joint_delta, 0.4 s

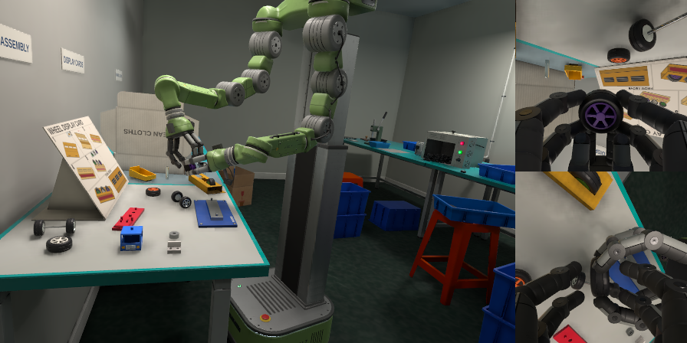R joints -23 18 37 41 156 127 31, 497 76 933, -24 29 -93, -59 71 38, 40, tips 19 -28 147, 18 28 146, -18 28 146, -18 -28 147. L joints 15 -23 23 84 91 -77 -154, 489 84 917, 58 -73 -36, 78 63 -1, 30, tips 19 23 145, 18 -23 145, -18 -22 145, -18 22 145. Torso joints 813. Base. Camera 828 1107 1159, -49 -84 -22, -87 49 9

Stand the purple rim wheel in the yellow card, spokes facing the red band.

R499499497502504494502497t500503500i500498500m500498500r500503500 L500500500500500499500485t499469485i500544476m500541477r500459477 B500500500
